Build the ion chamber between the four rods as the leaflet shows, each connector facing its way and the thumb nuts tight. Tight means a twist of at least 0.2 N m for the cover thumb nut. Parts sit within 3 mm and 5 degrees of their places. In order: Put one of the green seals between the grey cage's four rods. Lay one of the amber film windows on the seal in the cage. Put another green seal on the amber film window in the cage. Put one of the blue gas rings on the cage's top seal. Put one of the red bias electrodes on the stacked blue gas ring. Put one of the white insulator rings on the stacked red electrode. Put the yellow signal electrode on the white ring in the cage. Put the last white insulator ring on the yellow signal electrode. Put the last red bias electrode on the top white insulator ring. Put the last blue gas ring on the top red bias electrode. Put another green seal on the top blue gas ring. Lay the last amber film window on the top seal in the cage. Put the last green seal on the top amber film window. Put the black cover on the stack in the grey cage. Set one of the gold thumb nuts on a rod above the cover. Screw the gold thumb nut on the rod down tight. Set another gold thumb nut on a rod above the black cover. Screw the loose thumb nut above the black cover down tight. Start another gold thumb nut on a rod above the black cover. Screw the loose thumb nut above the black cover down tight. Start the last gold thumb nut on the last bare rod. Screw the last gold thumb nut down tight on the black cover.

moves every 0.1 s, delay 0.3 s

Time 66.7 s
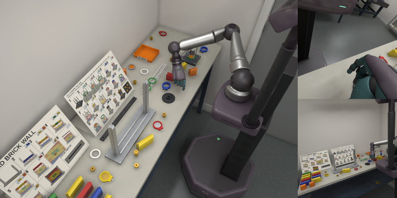C550 R549798532516599502514500401043t515507624i515586625m506543574r490541566l478539560e621731573

R479499506507479484500e434486477
R480500506508479485500e434476470
R480500506509479486500e436471464
R480500506509479487500e437473459
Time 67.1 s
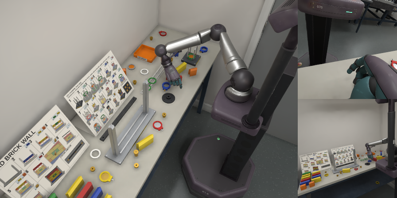C550 R543798535531594512536500407043t515507624i515586625m506543574r490541566l478539560e600730571

R480501507510479487500e441477456
R480501507510479488500e444481453
R480502507511478489500e449484452
R480502507510478491500e454486451
